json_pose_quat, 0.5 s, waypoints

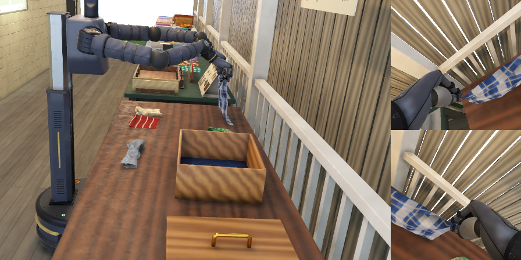R 750 -84 236, 19 0 -98, 98 -2 19, 0, tips 15 42 125, 25 50 126, 3 44 123, -10 43 56, -22 42 51. L 756 157 237, 10 0 -100, -99 2 -10, 0, tips 13 -40 126, 23 -47 125, 5 -46 126, -10 -43 56, -22 -42 51. Base. Camera 325 -2143 686, 13 93 -33, 99 -11 8
{"right": {"position": [0.750, -0.084, 0.236], "rotation": [0.070, 0.711, 0.697, 0.068], "gripper": 0.000, "thumb": [0.015, 0.042, 0.125], "index": [0.025, 0.050, 0.126], "middle": [0.003, 0.044, 0.123], "ring": [-0.010, 0.043, 0.056], "little": [-0.022, 0.042, 0.051]}, "left": {"position": [0.756, 0.157, 0.237], "rotation": [0.036, -0.699, 0.714, -0.035], "gripper": 0.000, "thumb": [0.013, -0.040, 0.126], "index": [0.023, -0.047, 0.125], "middle": [0.005, -0.046, 0.126], "ring": [-0.010, -0.043, 0.056], "little": [-0.022, -0.042, 0.051]}, "base": [0.000, 0.000, 0.000]}

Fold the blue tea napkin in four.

{"right": {"position": [0.695, -0.083, 0.201], "rotation": [0.086, 0.709, 0.694, 0.086], "thumb": [0.016, 0.061, 0.117], "index": [0.021, 0.039, 0.121], "middle": [0.005, 0.039, 0.120], "little": [-0.021, 0.042, 0.051]}, "left": {"position": [0.702, 0.159, 0.201], "rotation": [0.015, -0.699, 0.714, -0.012], "thumb": [0.017, -0.065, 0.117], "index": [0.021, -0.040, 0.121], "middle": [0.005, -0.038, 0.120], "ring": [-0.010, -0.042, 0.056]}}
